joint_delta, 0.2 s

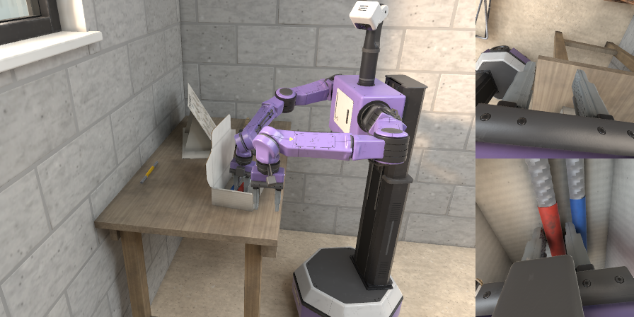R joints 87 -15 71 44 -58 -89 17, 552 109 19, 7 -3 -100, 93 -37 7, 30. L joints 117 73 63 88 -47 -109 -55, 504 469 163, -1 -1 -100, 97 -23 0, 52. Torso joints 718. Base. Camera 671 1479 801, -7 -90 -43, -100 7 0

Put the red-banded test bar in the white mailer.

R547519513540535467526501 L501501500502500499501500 B500500500
